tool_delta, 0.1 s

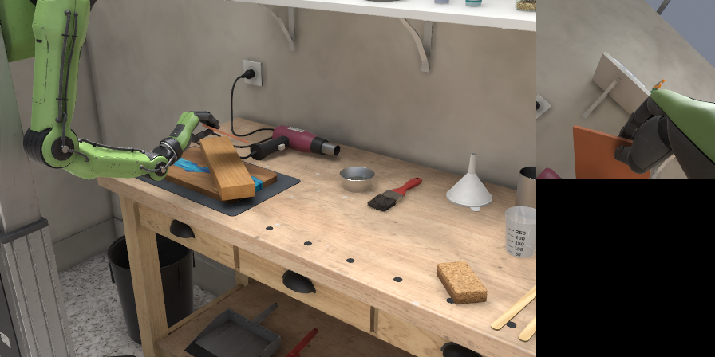R -181 568 1615, 68 32 66, 13 -94 32, 0, tips 16 38 123, 21 54 126, 3 52 124, -12 51 120. Camera 739, -2 41 91, 100 4 0

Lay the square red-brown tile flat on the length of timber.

R501496500500500500500t502532484i497474486m501490494r501498499
